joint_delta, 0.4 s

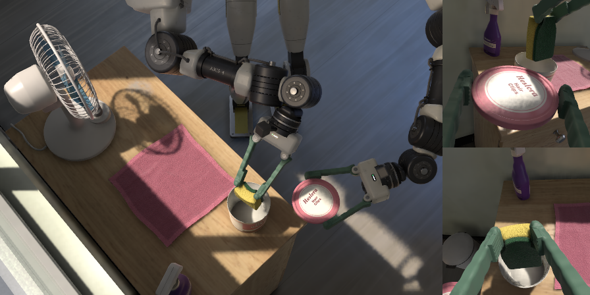R joints 87 6 -60 81 -1 -109 83, 759 -139 220, 60 -50 -62, -64 -77 0, 39. L joints 93 19 -82 43 -19 49 -128, 775 29 136, 20 -96 -19, -98 -20 0, 117. Torso joints 451. Camera 1212 -197 1379, -43 0 -90, 7 100 -3

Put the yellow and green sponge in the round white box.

R477506461475513541532499 L500500500501500500500491
